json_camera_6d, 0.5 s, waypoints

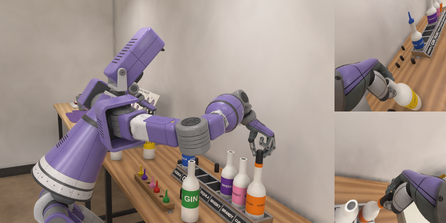R 347 155 1147, -2 98 22, 100 4 -7, 18, tips 15 27 124, 24 60 125, 5 60 125, -10 43 56. L -109 64 1872, -2 98 22, -100 -3 6, 20, tips 14 -30 124, 23 -64 125, 6 -65 125, -10 -43 55. Base. Camera 703, 2 -98 -22
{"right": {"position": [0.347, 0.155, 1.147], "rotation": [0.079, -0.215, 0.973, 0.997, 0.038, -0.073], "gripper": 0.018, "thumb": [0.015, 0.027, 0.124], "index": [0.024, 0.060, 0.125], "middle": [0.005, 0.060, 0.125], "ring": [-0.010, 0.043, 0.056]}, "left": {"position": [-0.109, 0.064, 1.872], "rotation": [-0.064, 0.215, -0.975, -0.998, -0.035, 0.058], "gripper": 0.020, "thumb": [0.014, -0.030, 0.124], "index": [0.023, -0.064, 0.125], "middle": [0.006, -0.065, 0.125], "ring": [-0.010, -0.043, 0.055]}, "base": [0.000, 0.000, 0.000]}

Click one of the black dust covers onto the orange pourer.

{"right": {"position": [0.346, 0.154, 1.148], "rotation": [0.087, -0.215, 0.973, 0.996, 0.041, -0.080], "gripper": 0.003, "thumb": [0.019, 0.058, 0.113], "index": [0.021, 0.044, 0.119], "middle": [0.006, 0.047, 0.119], "ring": [-0.010, 0.043, 0.056]}, "left": {"position": [-0.108, 0.006, 1.863], "rotation": [-0.063, 0.217, -0.974, -0.998, -0.033, 0.057], "gripper": 0.005, "thumb": [0.017, -0.050, 0.118], "index": [0.021, -0.052, 0.121], "middle": [0.006, -0.057, 0.122], "ring": [-0.010, -0.043, 0.056]}, "base": [0.000, 0.000, 0.000]}
